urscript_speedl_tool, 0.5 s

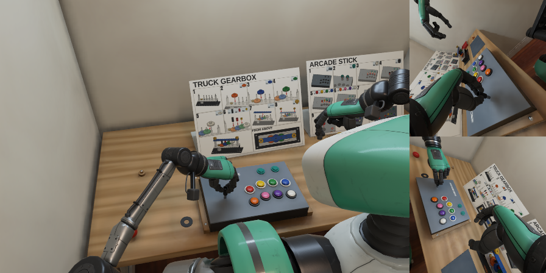R 341 544 652, 0 100 0, -74 0 67, 45, tips 15 17 124, 24 76 126, 6 77 125, -10 40 66, -21 39 60. L 44 693 607, 12 97 22, -97 16 -18, 5, tips 14 -36 124, 24 -55 125, 7 -57 125, -10 -43 56, -22 -41 51. Base. Camera 789, -1 63 78, 100 2 0

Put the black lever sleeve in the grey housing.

speedl(in_tool([0.000, 0.000, 0.000, 0.00, 0.00, 0.00]), a=5) # right
rq_move(135) # right
set_thumb([0.000, 0.000, 0.000]) # right
set_index([0.000, 0.000, 0.000]) # right
set_middle([0.000, 0.000, 0.000]) # right
set_ring([0.000, 0.000, 0.000]) # right
set_little([0.000, 0.000, 0.000]) # right
speedl(in_tool([0.005, 0.006, 0.030, 0.00, 0.00, 0.00]), a=5) # left
rq_move(255) # left
set_thumb([0.000, 0.000, 0.000]) # left
set_index([0.000, 0.000, 0.000]) # left
set_middle([0.000, 0.000, 0.000]) # left
set_ring([0.000, 0.000, 0.000]) # left
set_little([0.000, 0.000, 0.000]) # left
set_base([0.000, 0.000, 0.000])
